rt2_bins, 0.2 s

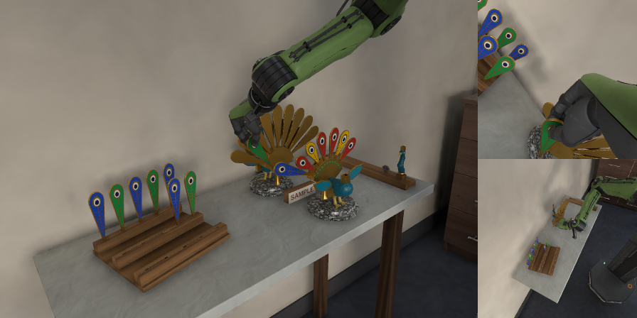R 256 -526 1019, -27 -31 -91, 51 -85 13, 0, tips 15 39 124, 24 53 125, 7 54 125, -10 37 63. Base. Camera 476 311 1317, -20 -91 -37, -97 24 -6

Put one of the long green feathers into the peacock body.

0 128 128 128 128 128 128 254 128 128 128 128 128 128 128 128 128 128 128 128 121 128 122
